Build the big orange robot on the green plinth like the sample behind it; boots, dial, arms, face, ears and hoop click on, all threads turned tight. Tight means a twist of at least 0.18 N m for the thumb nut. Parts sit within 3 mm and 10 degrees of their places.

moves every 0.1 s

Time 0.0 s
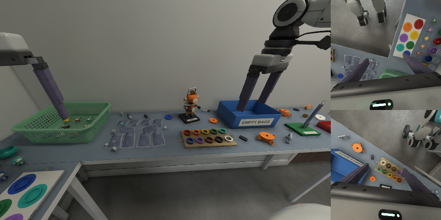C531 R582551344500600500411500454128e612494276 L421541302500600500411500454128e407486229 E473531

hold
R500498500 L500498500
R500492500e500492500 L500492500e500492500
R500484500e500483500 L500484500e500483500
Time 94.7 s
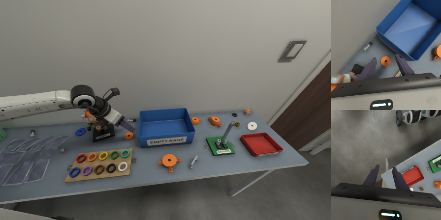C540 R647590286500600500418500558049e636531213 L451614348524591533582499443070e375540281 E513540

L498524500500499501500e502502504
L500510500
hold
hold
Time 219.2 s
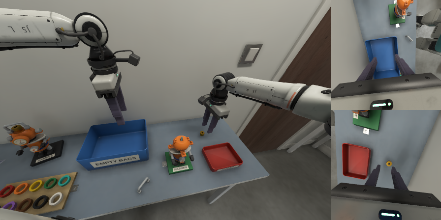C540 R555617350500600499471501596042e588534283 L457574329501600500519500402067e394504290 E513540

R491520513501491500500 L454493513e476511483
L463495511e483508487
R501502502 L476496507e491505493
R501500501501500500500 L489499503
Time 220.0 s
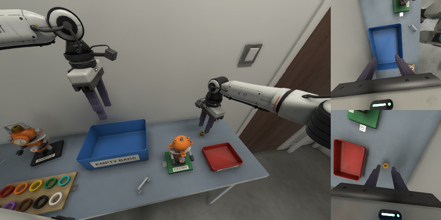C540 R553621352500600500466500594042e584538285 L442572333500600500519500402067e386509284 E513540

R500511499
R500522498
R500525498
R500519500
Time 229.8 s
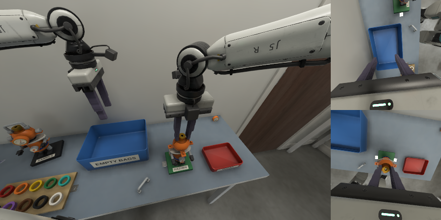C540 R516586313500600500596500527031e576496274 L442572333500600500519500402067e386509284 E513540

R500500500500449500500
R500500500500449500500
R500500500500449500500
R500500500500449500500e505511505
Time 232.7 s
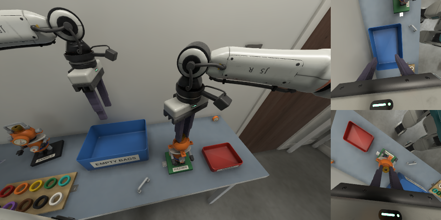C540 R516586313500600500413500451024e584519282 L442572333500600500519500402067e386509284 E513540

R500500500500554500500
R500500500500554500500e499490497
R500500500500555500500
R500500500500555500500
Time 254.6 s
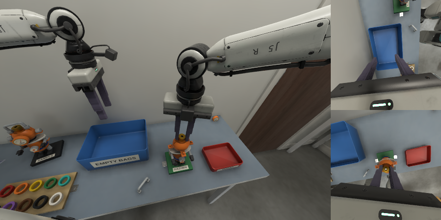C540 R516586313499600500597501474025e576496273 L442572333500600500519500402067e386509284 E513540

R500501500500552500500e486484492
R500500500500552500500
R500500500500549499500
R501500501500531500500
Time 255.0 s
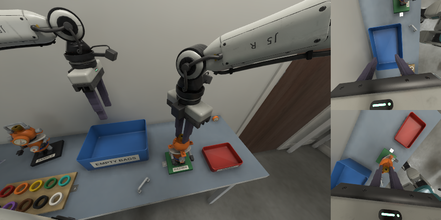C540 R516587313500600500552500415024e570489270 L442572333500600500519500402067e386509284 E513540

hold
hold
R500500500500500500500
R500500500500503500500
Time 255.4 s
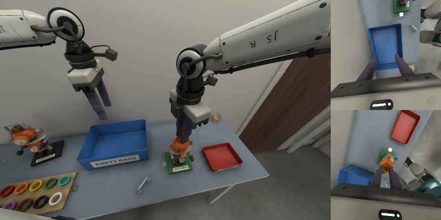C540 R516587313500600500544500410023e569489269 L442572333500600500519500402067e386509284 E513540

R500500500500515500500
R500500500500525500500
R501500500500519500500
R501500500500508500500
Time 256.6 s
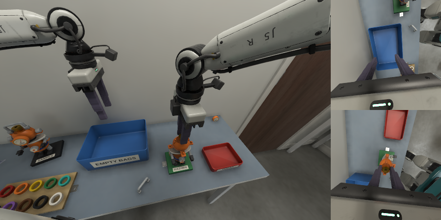C540 R516587313500600500519500402030e567487268 L442572333500600500519500402067e386509284 E513540

R500500500500489500500
R500500500500469500500
R500500500500455500500
R500500500500451500500
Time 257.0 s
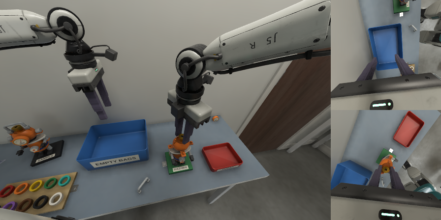C540 R516587313500600500563500422030e570490270 L442572333500600500519500402067e386509284 E513540

R500500500500450500500
R500500500500450500500
R500500500500450500500
R500500500500451500500e509512506
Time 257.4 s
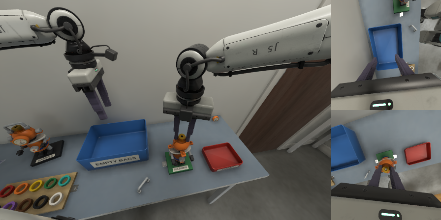C540 R516587313500600500599500486030e576496274 L442572333500600500519500402067e386509284 E513540

R500500500500451500500
R500500500500450500500
R500501500500450500500
R500501500500451500500
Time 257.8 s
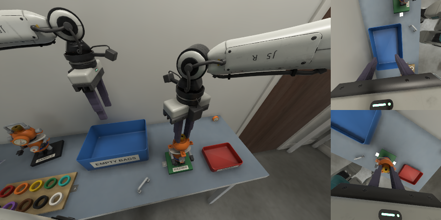C540 R516587313500600500582500557030e579502276 L442572333500600500519500402067e386509284 E513540

R500500500500451500500e504511504
R500500500500450500500
R500500501500461500500
R500500500500482500500
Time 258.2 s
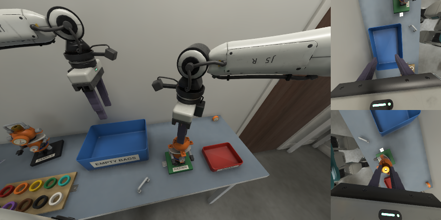C540 R516586313500600500534500594030e581507278 L442572333500600500519500402067e386509284 E513540

R500500500500496500500
hold
R500500500500500500470
hold
hold
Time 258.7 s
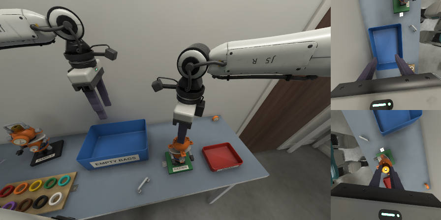C540 R516586313500600500532500595025e582507278 L442572333500600500519500402067e386509284 E513540

hold
hold
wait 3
R500500500500522500500
R500500500500544500500e494488496
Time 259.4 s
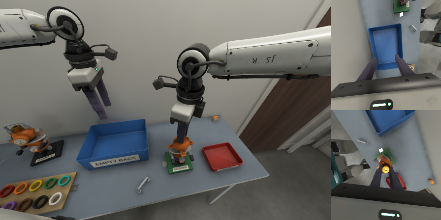C540 R516586313500600500553500585024e581506278 L442572333500600500519500402067e386509284 E513540

R500500500500552500500
R500500500500549500500
R500500500500531500500
R500500500500512500500
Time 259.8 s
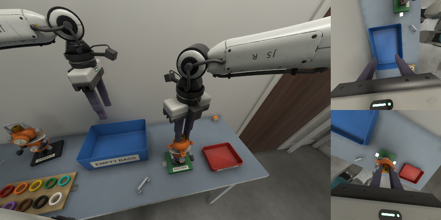C540 R516586313500600500590500544025e579502276 L442572333500600500519500402067e386509284 E513540

hold
hold
R500500500500500500511
hold
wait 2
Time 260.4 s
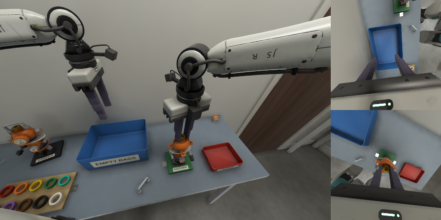C540 R516586313500600500590500543035e579502276 L442572333500600500519500402067e386509284 E513540

hold
hold
R501498501
R503487503
R508478508501501501500
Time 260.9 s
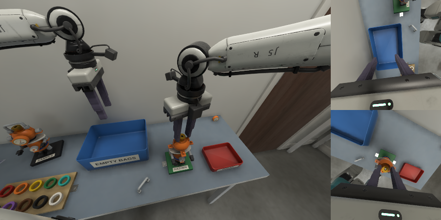C540 R516584313500600500590500543036e579501276 L442572333500600500519500402067e386509284 E513540

R521483521504503502500
R533493534506504502500
R539504540506504502500e521507495
R539510540506504503500e520510497
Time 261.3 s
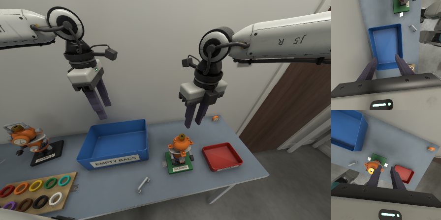C540 R528580326497600507592500539036e587502273 L442572333500600500519500402067e385509284 E513540

R539513539507504503500
R539514539507504502522
R538515539507505502500
R538516539507505502500
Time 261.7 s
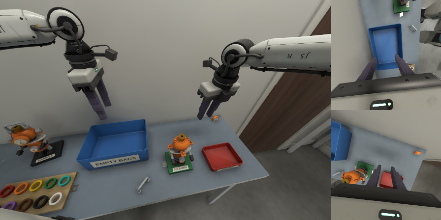C540 R545587343493598517595501533047e595509273 L442572333500600500519500402067e386509284 E513540

R538516539507504501500
R539516539507504501500
R538517539507504502500
R537519538508504502500
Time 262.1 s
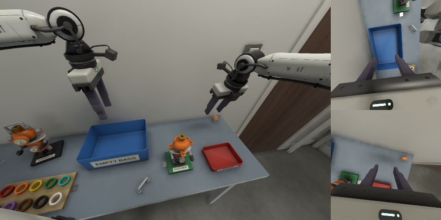C540 R562594360492596526596501527058e598518275 L442572333500600500519500402067e386509284 E513540

R537521537508505501500
R536524536507505501500
R532530533506504501500
R527535529506503501500
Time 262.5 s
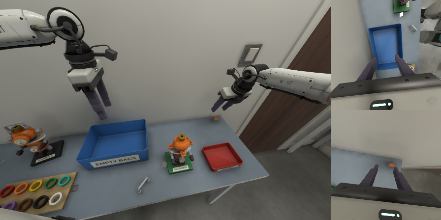C540 R578605375492593536598501520058e597530278 L442572333500600500519500402067e386509284 E513540

R517534520
R508529511503501500500
R502516505
R500505502
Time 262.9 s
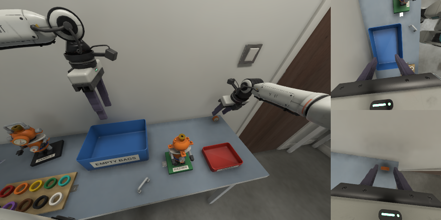C540 R583617381492591540598501519058e594540281 L442572333500600500519500402067e386509284 E513540

hold
hold
hold
hold
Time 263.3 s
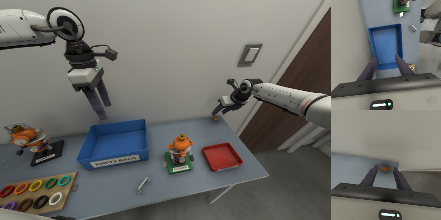C540 R583617381492591540598500519058e594540281 L442572333500600500519500402067e386509284 E513540

R500508499
R500517498
R500523498
R500524499
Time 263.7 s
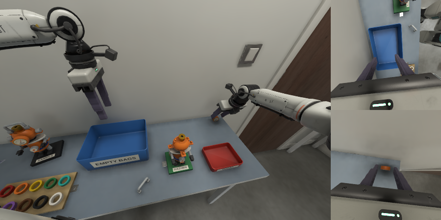C540 R583624381492591540598500519058e594543281 L442572333500600500519500402067e386509284 E513540

R500520500
R500515500
R500508500
hold
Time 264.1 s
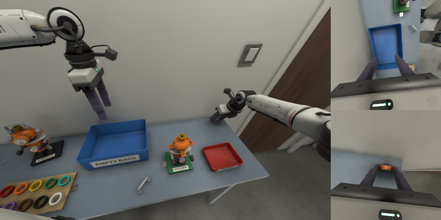C540 R583630380492591540598500519058e592547281 L442572333500600500519500402067e386509284 E513540

hold
R500499500500500499469
hold
hold
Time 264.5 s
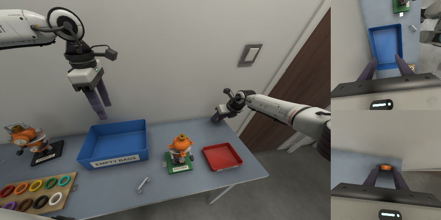C540 R583630380493591540598499519039e592547281 L442572333500600500519500402067e386509284 E513540

hold
hold
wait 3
R499488499
R496476496e509477498
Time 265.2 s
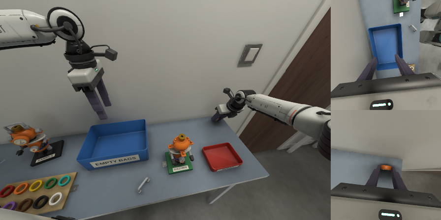C540 R583628380493591540598500519039e593546281 L442572333500600500519500402067e386509284 E513540

R489466487e517465492
R481464476
R475465469
R472469465
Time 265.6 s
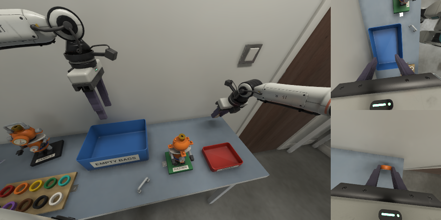C540 R575613372493591541598499518039e601529276 L442572333500600500519500402067e386509284 E513540

R470472463
R469474463
R468475463
R468476462
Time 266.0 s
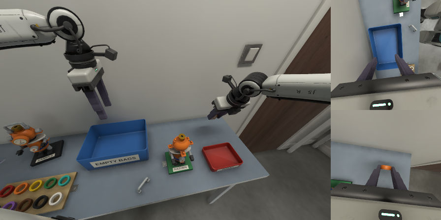C540 R562601356493591541598499518039e605515268 L442572333500600500519500402067e386509284 E513540

R468476462
R468476463
R467476463e494475490
R467477462e492475490
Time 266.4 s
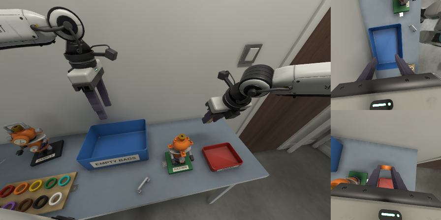C540 R548591339493591541598499518039e605504263 L442572333500600500519500402067e386509284 E513540

R468477462e491477491
R468478462e489478491
R467479462e487479492
R466483461e484480494
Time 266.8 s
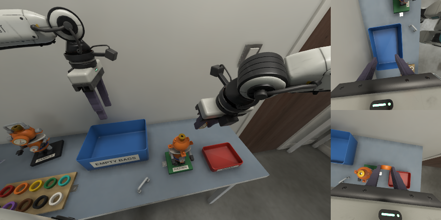C540 R534581322493591541598499518039e600494259 L442572333500600500519500402067e386509284 E513540

R466491460e481481497
R468501462e478484501
R477512473
R487520486
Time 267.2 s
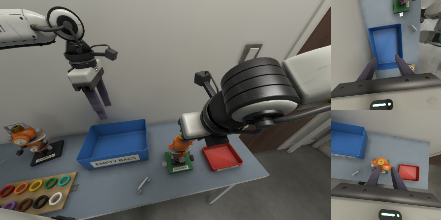C540 R522581307493591541598499518039e591487259 L442572333500600500519500402067e386509284 E513540

R495516495
R499506499
hold
hold
